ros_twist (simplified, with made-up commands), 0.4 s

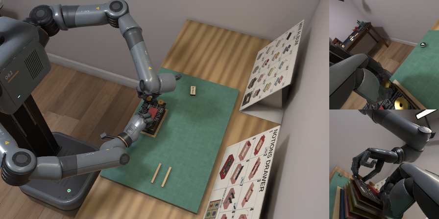R 571 111 90, 27 76 -59, 20 55 81, 0, tips 23 44 80, 23 37 118, 6 44 75, -13 41 66. L 531 214 92, 0 -1 -100, 95 -30 0, 18, tips 18 -29 123, 25 -64 124, 6 -64 124, -13 -41 60. Base. Camera 920 -567 1205, -22 55 -81, 93 38 0

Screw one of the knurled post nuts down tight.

right_twist: {linear: {x: 0.000, y: 0.000, z: 0.000}, angular: {x: 0.00, y: 0.00, z: 0.00}}
right_gripper: {position: 0.000}
right_thumb: {thumb_x: 0.000, thumb_y: 0.000, thumb_z: 0.000}
right_index: {index_x: 0.000, index_y: -0.001, index_z: -0.002}
right_middle: {middle_x: 0.000, middle_y: 0.000, middle_z: 0.000}
right_ring: {ring_x: 0.000, ring_y: 0.000, ring_z: 0.000}
left_twist: {linear: {x: 0.001, y: -0.001, z: -0.001}, angular: {x: 0.01, y: -0.01, z: -0.16}}
left_gripper: {position: 0.027}
left_thumb: {thumb_x: -0.001, thumb_y: 0.011, thumb_z: 0.001}
left_index: {index_x: 0.001, index_y: -0.012, index_z: 0.001}
left_middle: {middle_x: 0.000, middle_y: -0.010, middle_z: 0.000}
left_ring: {ring_x: 0.000, ring_y: 0.000, ring_z: 0.000}
cmd_vel: {linear: {x: 0.000, y: 0.000}, angular: {z: 0.000}}
